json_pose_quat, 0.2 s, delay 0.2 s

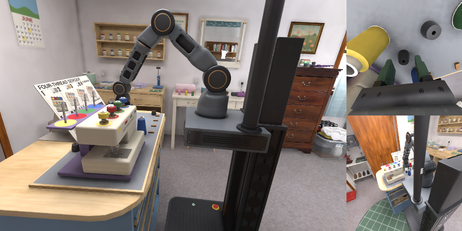R 492 -27 67, -1 0 -100, -33 -94 0, 48. Base. Camera 179 744 406, 8 -94 -33, -99 -10 5
{"arm": {"position": [0.492, -0.027, 0.067], "rotation": [0.001, -0.986, 0.167, 0.004], "gripper": 0.048}, "base": [0.000, 0.000, 0.000]}

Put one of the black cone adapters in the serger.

{"arm": {"position": [0.492, -0.026, 0.064], "rotation": [0.000, -0.986, 0.168, 0.003]}}
